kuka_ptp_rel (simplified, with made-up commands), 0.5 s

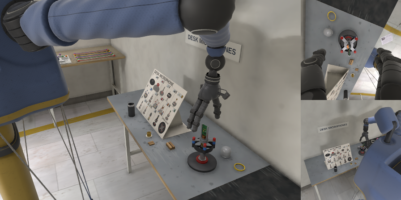R joints 111 64 -128 109 -72 6 -52, 637 -503 244, -8 1 -100, -99 -8 8, 151, tips 0 -87 179, 15 87 179, -15 87 179. Torso joints 872. Base. Camera -54 -1106 797, 49 74 -45, 82 -57 -3

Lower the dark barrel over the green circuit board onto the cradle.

PTP_REL {A1 1.72, A2 0.23, A3 0.66, A4 0.91, A5 -1.86, A6 1.02, A7 0.59}
GRIP(134.7)
SET_thumb({thumb_x 0.0, thumb_y 12.1, thumb_z -0.9})
SET_index({index_x 0.0, index_y -11.4, index_z -0.6})
SET_middle({middle_x 0.0, middle_y -11.1, middle_z -0.6})
